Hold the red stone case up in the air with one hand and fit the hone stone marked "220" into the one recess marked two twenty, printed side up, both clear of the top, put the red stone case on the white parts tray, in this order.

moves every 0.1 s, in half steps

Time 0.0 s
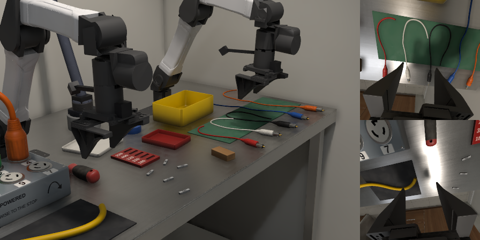C519 R454603495501600500562500578075 L547608612500600499562500579075

hold
L490500490500500497500
L474500475499500494500
L452500454497500490500
L433500433495500486500
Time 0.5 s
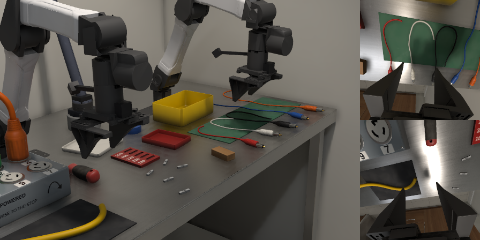C519 R454603496501600500562500578075 L540608606504600498562499578075

L418502419493500482500
L410504413493500482500
L408504409493500482500
L409504407493500482500
L409502407492500481500
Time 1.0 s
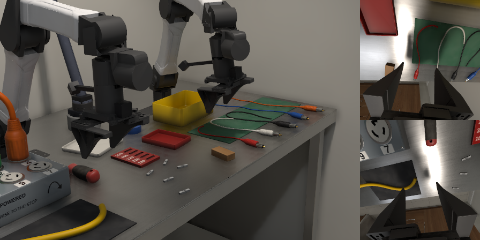C519 R454603496501600500562500578075 L519609585517598492562495579075

L408504409492500481500
L407506408493500482500
L407506411495502484500
L406504412495502484500
L406504412494500481500
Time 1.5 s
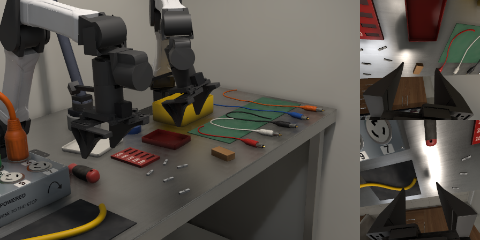C519 R454603495501600500562500578075 L496610563531594486562492578075

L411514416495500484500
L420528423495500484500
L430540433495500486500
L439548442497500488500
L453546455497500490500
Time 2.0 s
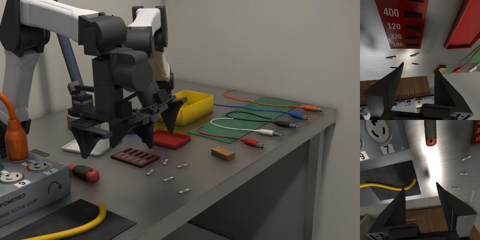C519 R454603496501600500562500578075 L479618546541589481561489579075

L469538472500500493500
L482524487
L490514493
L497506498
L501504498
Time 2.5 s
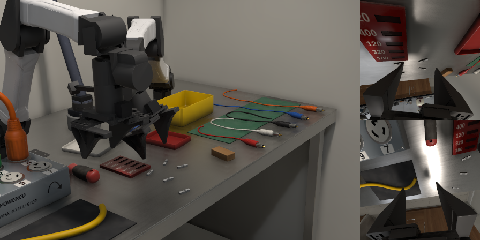C519 R454603496501600500562500578075 L475622543542589481561488578075

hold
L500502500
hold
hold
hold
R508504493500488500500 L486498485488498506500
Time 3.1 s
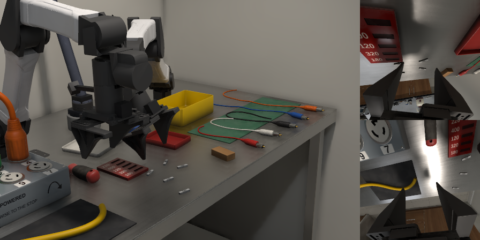C519 R454603496501600500562500579075 L475622542542589480561488578075

R515510486500474500500 L469494467475496514500
R522514477502460501500 L454486448463496520500
R526516472502454501500 L449486442459494522500
R524514475500460500500 L454488448463496520500
R518512483500470500500 L464490461472496517500
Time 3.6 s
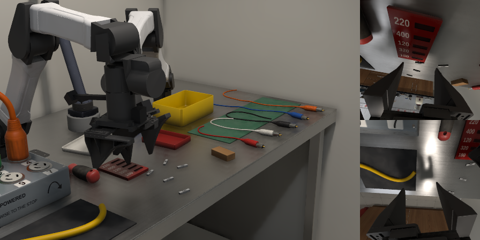C519 R459605490500600500536500593075 L465620532531585458558518580075

R510506490500482500500 L476492475482498511500
L486494485
L493496492495500504500
hold
L495496496
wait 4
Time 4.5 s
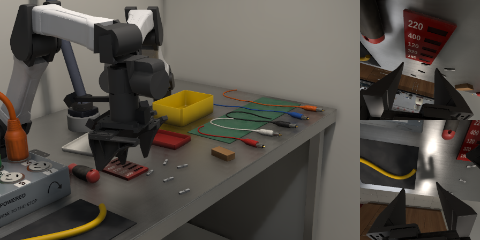C519 R460606489501600500531500595075 L463620529528584454557524579075

L500512493494498501500
L503526490494498498500
L500528490
L496518489498504499500
L492514491501506498500
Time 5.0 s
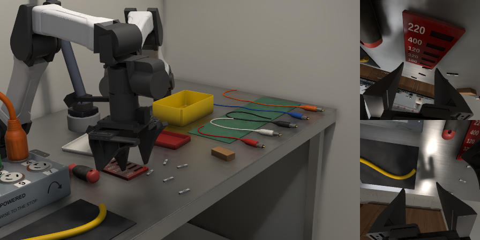C519 R460606489501600500531500595075 L463624528529583452557526578075

L489508492504508498500
L493506492506506495500
L496506495509504492500
L498510496510504490500
L497510498510502490500
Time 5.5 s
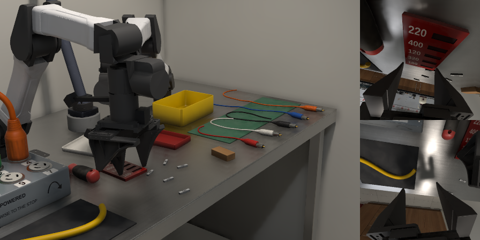C519 R460606489501600500531500595075 L462625526530584454561519577075

L499508502508498493500
L504508508508490496500
L514506515508476503500
L523506522508466506500
L521506528509462512500
